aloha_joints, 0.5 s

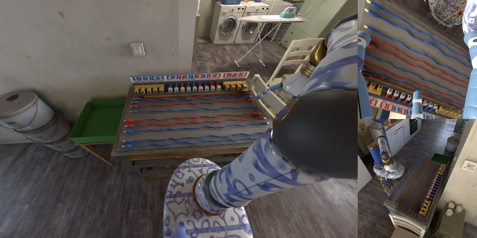R joints -6 -2 -52 94 -2 88 -135, 299 -260 305, 0 0 -100, 0 100 0, 142, tips 0 -82 147, 71 41 147, -71 41 147. Torso joints 496. Base. Head -4 53. Camera 14 146 652, 60 -4 -80, -7 -100 0
[-0.106, -0.041, -0.902, 1.636, -0.031, 1.530, -2.364, 1.00, 0.000, -0.082, 0.147, 0.071, 0.041, 0.147, -0.071, 0.041, 0.147, 0.496, 0.000, 0.000, 0.000, -0.070, 0.925]

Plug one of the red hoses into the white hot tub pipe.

[-0.130, -0.009, -0.869, 1.626, -0.006, 1.520, -2.309, 0.84, 0.000, -0.067, 0.147, 0.057, 0.033, 0.147, -0.057, 0.033, 0.147, 0.496, 0.000, 0.000, 0.000, -0.070, 0.925]
